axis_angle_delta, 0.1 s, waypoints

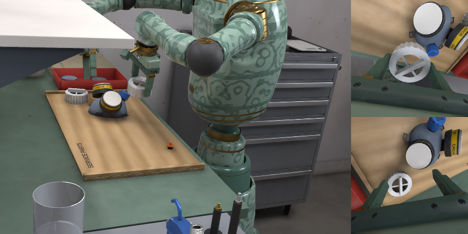R 518 -17 109, -6 38 -92, -14 91 38, 97. L 369 146 129, 1 -25 -97, 34 -91 24, 78. Base. Camera 631 1540 570, -25 -90 -35, -97 23 11

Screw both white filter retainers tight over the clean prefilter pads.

right position: 2.0 -0.3 -1.0; rotation: -0.94 -0.09 -0.33 12.1
left position: 1.0 0.3 1.1; rotation: -0.22 0.23 0.95 16.7; gripper: 6.5
base: 0.0 0.0 0.0
